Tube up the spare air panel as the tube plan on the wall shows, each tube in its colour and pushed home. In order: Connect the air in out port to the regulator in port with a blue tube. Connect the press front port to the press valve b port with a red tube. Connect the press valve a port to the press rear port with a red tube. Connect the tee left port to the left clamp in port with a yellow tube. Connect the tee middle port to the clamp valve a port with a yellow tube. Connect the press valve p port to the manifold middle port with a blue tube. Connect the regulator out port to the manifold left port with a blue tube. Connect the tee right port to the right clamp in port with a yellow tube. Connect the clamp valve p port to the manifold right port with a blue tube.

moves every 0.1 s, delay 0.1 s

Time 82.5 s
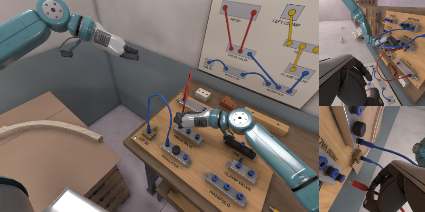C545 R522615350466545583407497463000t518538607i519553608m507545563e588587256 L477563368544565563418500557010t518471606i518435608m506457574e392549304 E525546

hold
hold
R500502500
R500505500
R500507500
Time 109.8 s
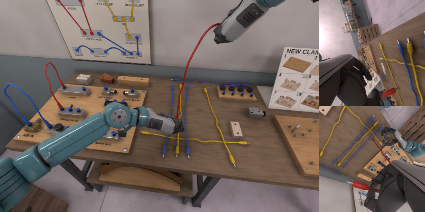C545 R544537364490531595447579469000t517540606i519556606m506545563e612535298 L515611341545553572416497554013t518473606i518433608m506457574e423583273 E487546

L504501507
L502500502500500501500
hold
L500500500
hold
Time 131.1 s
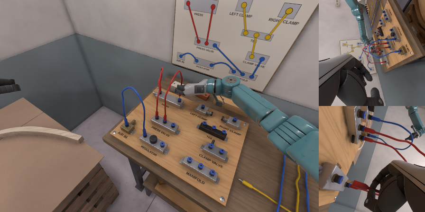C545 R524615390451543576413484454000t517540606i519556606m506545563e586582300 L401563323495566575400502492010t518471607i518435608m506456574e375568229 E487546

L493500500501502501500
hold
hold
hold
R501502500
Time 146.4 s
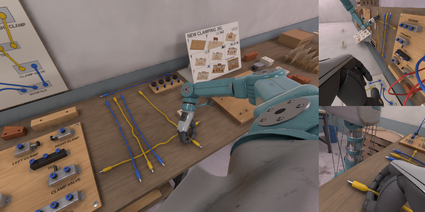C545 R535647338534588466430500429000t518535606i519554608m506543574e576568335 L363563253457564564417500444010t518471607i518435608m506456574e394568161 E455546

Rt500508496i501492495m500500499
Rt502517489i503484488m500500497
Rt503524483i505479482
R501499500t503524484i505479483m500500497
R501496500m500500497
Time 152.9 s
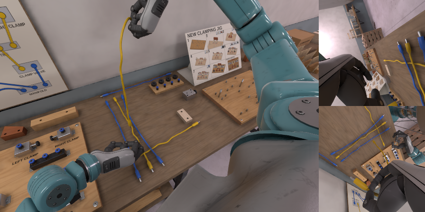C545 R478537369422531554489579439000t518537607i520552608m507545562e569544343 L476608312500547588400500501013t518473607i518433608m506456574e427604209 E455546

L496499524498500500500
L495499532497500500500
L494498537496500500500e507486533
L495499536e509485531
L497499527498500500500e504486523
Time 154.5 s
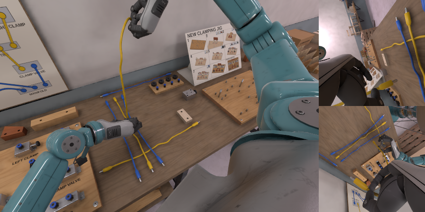C545 R478537369422531554489579439000t518537607i520552608m507545562e569544343 L472609336500551586400501500011t518472607i518435608m506456574e428594228 E455546

L500503513t500498500i500501500m500500501e497489510
L500501508t500495498i501505498m500500499e498492507
L500500504t500503501i500500501m500500501
Lt500499501i500504501
Lt500499502m500500501
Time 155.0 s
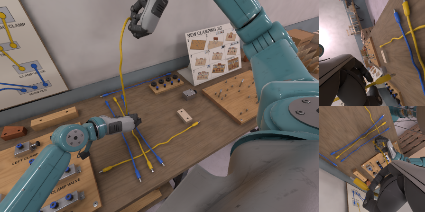C545 R478537369422531554489579439000t518537607i520552608m507545562e569544343 L472610340500550587400501500005t518468606i518440607m506457573e427589233 E455546

Lt500497501i500504501
Lt500496500i501505500
Li501505500
Lt500497500i501505500
Li501505500
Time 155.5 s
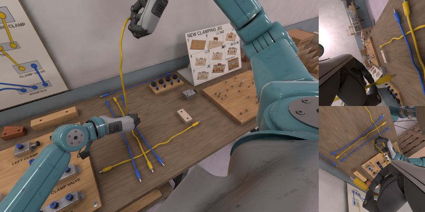C545 R478537369422531554489579439000t518537607i520552608m507545562e569544343 L472610340500550587400501500000t518464607i519445608m506457574e427589233 E455546

Lt500497499i501506498
Lt500496497i500506497
Lt501486491i502514490m500500498
Lt503478484i505521483m500500497
Lt503476483i505522482m500500497
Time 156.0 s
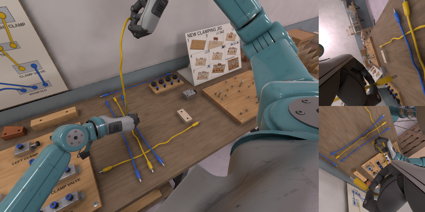C545 R478537369422531554489579439000t518537607i520552608m507545562e569544343 L472610340500550587400501500000t518462606i519449607m506456572e427589233 E455546

L499499500m500500497
L499494499500499500500m500500497
L498487499500498500500m500500497e490492501
L497476498500497500500m500500497e483485502
R499500499 L495465497500496500500m500500497e482483502
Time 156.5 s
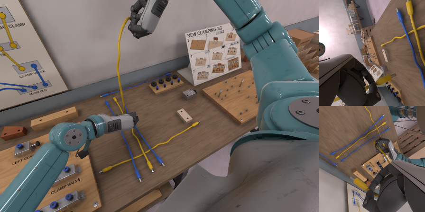C545 R478537369422531554489579439000t518537607i520552608m507545562e569544343 L471606340499550587400501498000t519461605i519449607m506456568e425588233 E455546

R496501497498500501500 L494453496500495500500m500500497e485484503
R492503493496501501500 L491445495501493500500m500500497
R485505487493503503500 L487445492501492500500
R477507481489504504500 L481450488500492500500m500499498
R468510474484505506500 L473461483500492500500
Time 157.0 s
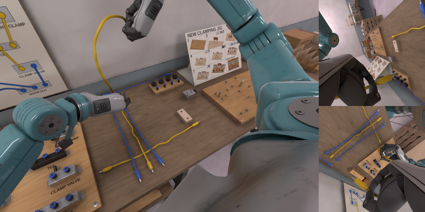C545 R474538365422533554485573434000t518537607i520552608m507545562e567544344 L466581337489549586401501486000t519461605i519449607m506456564e417579234 E455546

R461513468481505508500 L465471479500492500500m500499499
R457515465480506508500 L456481474500492501500
R457515464479506508500e475513503 L450488470500493501500e476503467
R458517465479507509500 L447492468501493500500e478506462
R460520466479507509500t501514492i502487491 L446493468501492500500e478503460
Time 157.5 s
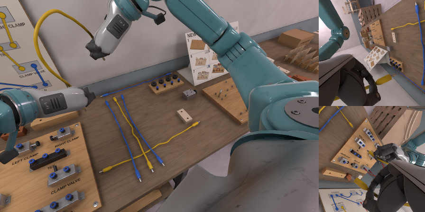C545 R451547346423541548467540414000t518537607i520552608m507545562e553552346 L441568322475548584404501472000t519461605i519449607m506455563e403577220 E455546

R463524469479506509500t501516490i503485489 L445493468500492500500e478498459
R466526472480505508500 L445492468500492500500
R473525477484505507500 L447492468500492501500
R480522482487504505500t501512493i502488492 L449493469500492501500
R487516489491503504500 L456494474500493500500
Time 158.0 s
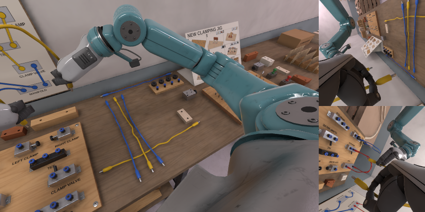C545 R436558332422546542456508410000t518537607i519552608m507545562e545562344 L416565306464548580409500459000t519461605i519449607m506455563e395575202 E455546

R491511493494501503500 L464495479500494500500
R496506497i502488492 L475496486500496500500
L484498491
L493499496500499500500
L497500499
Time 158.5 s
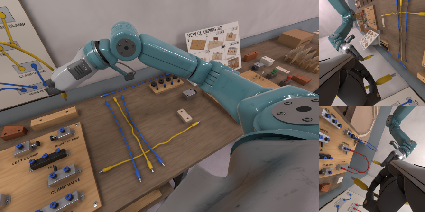C545 R433562329421547540455500411000t518537607i519552608m507545562e544568342 L401562297459547578412500453000t519461605i519449607m506455563e392572189 E455546

hold
hold
hold
hold
hold
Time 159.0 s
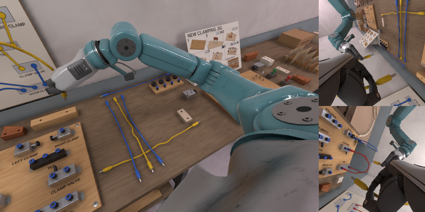C545 R433562330421547540455500411000t518537607i519552608m507545562e544567342 L400563297458547577412500452000t519461605i519449607m506455563e392572188 E455546

R500500500500501500500 E503500
E519500
E549500
E582500
E606500
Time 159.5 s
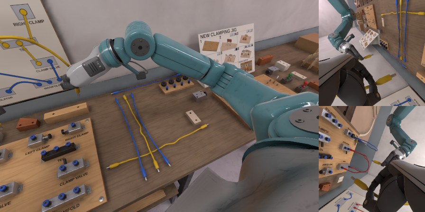C545 R451562340429547553440500420000t518537607i519552608m507545562e562567334 L413562313472547583405500468000t519461605i519449607m506455563e386572207 E465546

E612500
E598500
E568500
hold
hold
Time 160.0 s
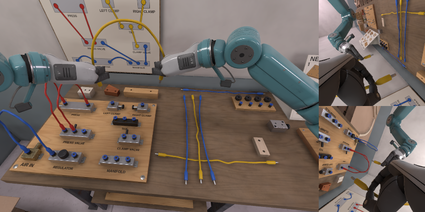C545 R506562351461547579410500456000t518537607i519552608m507545562e603567296 L461562344512547587401500514000t519461605i519449607m506455563e389572262 E492546

hold
hold
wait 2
R499504503500499499500 L499504504500498500500
R497510507501498498500 L498510509500496500500
R494519513501497498500 L496518518500493501500
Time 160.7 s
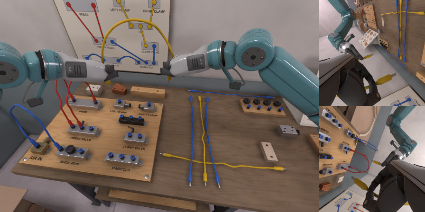C545 R508563352462547580410501457000t518537607i519552608m507545562e604568294 L462563345513547587401500514000t519461605i519449607m506455563e390572264 E493546

R491526518502496497500 L494525526500489501500
R489534524503495496500 L493532533500486500500
R487540528504494495500 L492537537500484500500
R486543530504494494500 L491539538500484501500
R486543530504494494500t501515491i503486490 L491539538500484501500
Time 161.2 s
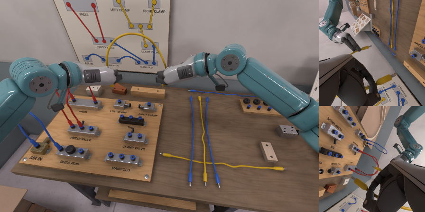C545 R503578362458546579414508450000t518537607i519552608m507545562e596572296 L458577359495548588400500494000t519461605i519449607m506455563e396578266 E493546

R487543529504494494500t502517489i504484488 L491539538500484501500
R487541529504494495500t502519487i504482486 L491540538500484501500
R488537526504495495500t503522485i505480484 L491542536500486501500
R490531522503496496500t503523483i505479482 L491542532500489500500
R494522515502497497500t503524482i505478481 L493540525500492500500
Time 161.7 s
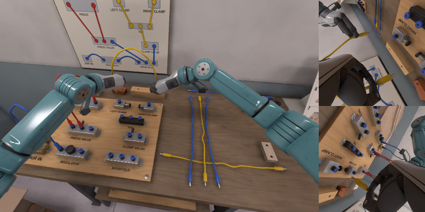C545 R495601378454545577422520441000t518537607i519551608m507545562e577577301 L452600380469548582406498466000t518461605i519449607m506455563e413587272 E493546

R496513509501498498500 L495535517500495500500
R498506504t503523484i505479483 L497526510
Rt502519488i504482487m500500499 L498517505
R500500500t502515491i503485490m500501498 L499509502
Rt501512493i502488492m500501499 L500503500
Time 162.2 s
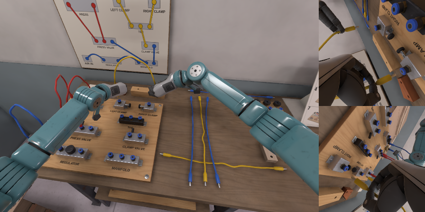C545 R493606381453545576424523439000t518537607i519551608m507545562e573577302 L449614387464548580408498460000t518461605i519449607m506455563e419588273 E493546

hold
Ri502488492m500499501
hold
hold
Rm500500501
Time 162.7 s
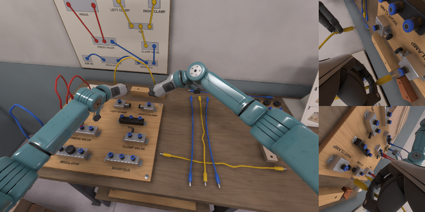C545 R493606381453545576424523440000t518537607i520552609m507545562e573577302 L449615387464548580408498460000t518461605i519449607m506455563e419588273 E493546

L500500500
L500502501
L500505501
L501507501
L501508500
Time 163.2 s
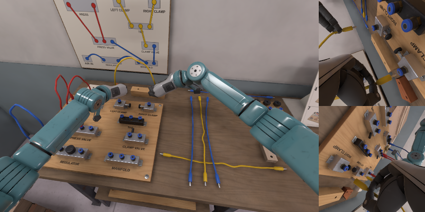C545 R493606381453545576424523440000t518537607i520552609m507545563e573577302 L449616387464548580408498460000t518461605i519449607m506455563e419588273 E493546

L500507500
L500505500
hold
hold
hold
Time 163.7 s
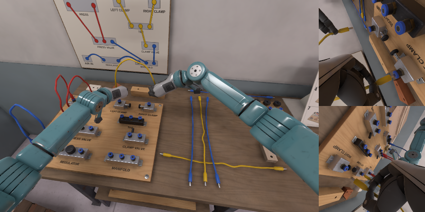C545 R493606381453545576424523440000t518537607i520552609m507545563e573577302 L450618387464548580408498460000t518461605i519449607m506455563e420589274 E493546

hold
L499504499
L498508499500500499500
L498508500
L499508500
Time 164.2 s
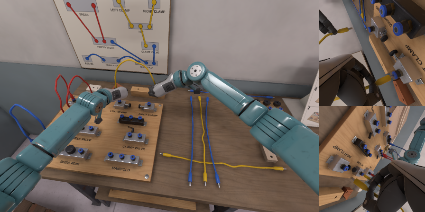C545 R493606381453545576424523440000t518537607i520552609m507545563e573577303 L449619387465548580408499460000t518461605i519449607m506455563e420589273 E493546

L499512499t503478485
L498517498
L498519497
L498524496
L497524497
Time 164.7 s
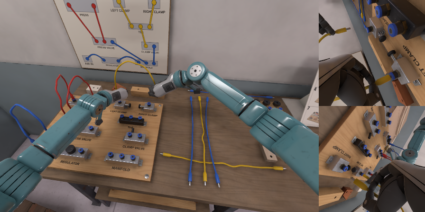C544 R493606381453544576424523440000t518537607i520552609m507545563e573577303 L449622387465547581408500461000t518461605i519449607m506455563e420590274 E493546

L497520498i505521484
hold
hold
hold
L498510499499500500500
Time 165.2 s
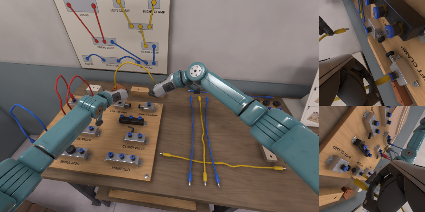C545 R493606381453545576424523440000t518537607i520552609m507545563e573577303 L449622388465547581408500461000t518461605i519449607m506455563e420589274 E493546

L499501500500500500500
L500498500
L500497500
hold
Lt503479486
